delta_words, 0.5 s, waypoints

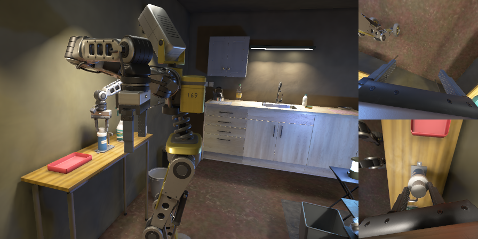R -456 382 1326, 0 100 0, -100 0 -1, 47. L -99 174 531, 0 100 0, -8 0 -100, 110. Base. Camera 517, 1 22 98, 100 -4 0

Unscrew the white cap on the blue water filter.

R left 1 up 1 cw 31 close 46 L down 1 B500500500
